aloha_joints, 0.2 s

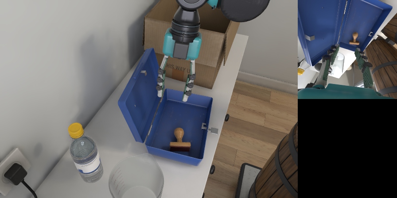R joints -105 20 107 12 86 92, -11 577 992, -23 1 -97, 21 -98 -6, 54. Camera -450 448 1436, 63 29 -72, 41 -91 -1
[-1.833, 0.358, 1.868, 0.217, 1.498, 1.603, 0.46]

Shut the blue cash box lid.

[-1.891, 0.359, 1.741, 0.060, 1.445, 1.730, 0.46]
